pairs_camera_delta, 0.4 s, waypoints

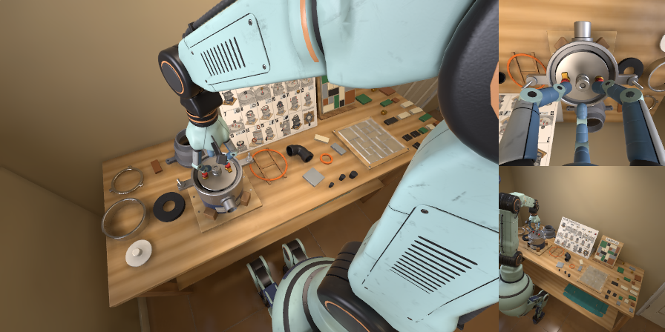R -94 -16 511, -1 55 83, -100 -7 3, 36, tips 0 -26 147, 23 13 146, -23 13 146. Base. Camera 637, 0 -55 -83

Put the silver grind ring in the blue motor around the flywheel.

position x=-46 y=+8 z=-12 rotation rx=-0.1 ry=+1.4 rz=+2.1 grip=+23 thumb thumb_x=+0 thumb_y=-17 thumb_z=+0 index index_x=+14 index_y=+9 index_z=+0 middle middle_x=-14 middle_y=+8 middle_z=+0 | base forward=+0 left=+0 turn_left=+0.0
